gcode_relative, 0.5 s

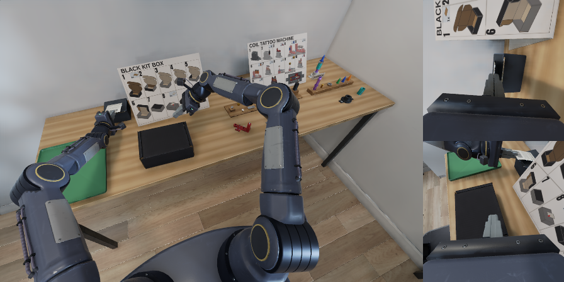R 672 -94 169, 17 69 -71, 97 -24 0, 0. L 862 193 108, 95 -23 -22, -22 2 -98, 0. Base. Camera 46 -27 747, 58 -22 -78, -36 -93 0

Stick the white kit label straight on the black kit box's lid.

T1 G91 G1 X-0.4 Y0.0 Z0.2
T2 G91 G1 X-19.4 Y4.7 Z34.9 A-0.2 B-3.3 C0.1 S0.0
